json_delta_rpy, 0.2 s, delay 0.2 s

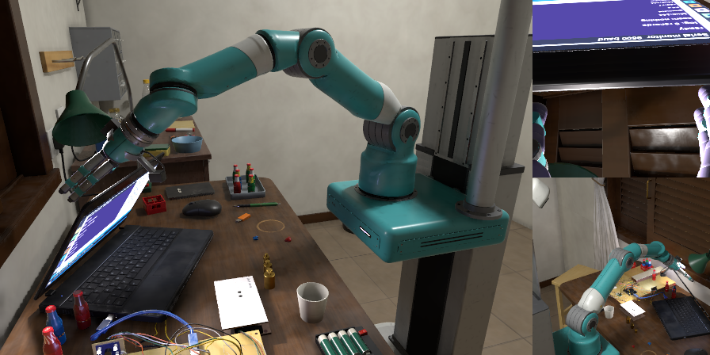R 703 57 225, 68 -30 -67, 40 92 0, 106, tips 0 -63 122, 10 62 123, -10 62 123. Camera 567 754 448, -25 -91 -33, -96 27 -1

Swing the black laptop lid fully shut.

{"arm": {"position": {"x": -19.9, "y": 7.8, "z": -13.6}, "rotation": {"roll": 1.5, "pitch": 3.9, "yaw": -0.4}}}
